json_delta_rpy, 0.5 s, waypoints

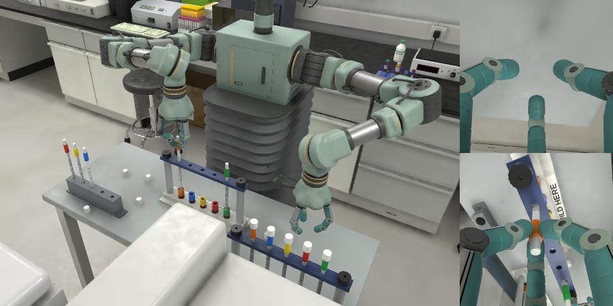R 465 -34 233, 0 -1 -100, -64 77 -1, 8, tips 0 -13 146, 10 6 146, -11 5 146. L 449 367 99, 0 0 -100, -78 -62 0, 38, tips 0 27 146, 23 -14 147, -24 -13 146. Base. Camera 1181 557 831, -71 -42 -57, -51 86 1

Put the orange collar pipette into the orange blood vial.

{"right": {"position": {"x": -0.3, "y": -0.6, "z": -30.9}, "rotation": {"roll": 0.7, "pitch": 0.1, "yaw": 0.0}, "grip": 0.00, "thumb": {"thumb_x": 0.0, "thumb_y": 7.7, "thumb_z": -3.7}, "index": {"index_x": -9.0, "index_y": -5.0, "index_z": -5.0}, "middle": {"middle_x": 10.6, "middle_y": -5.7, "middle_z": -6.4}}, "left": {"position": {"x": 0.2, "y": 0.4, "z": 0.7}, "thumb": {"thumb_x": 0.0, "thumb_y": -0.2, "thumb_z": 0.0}, "index": {"index_x": -0.3, "index_y": -1.5, "index_z": 0.0}, "middle": {"middle_x": 0.5, "middle_y": 0.2, "middle_z": -0.5}}, "base": {"forward": 0.3, "left": 0.1, "turn_left": 0.0}}
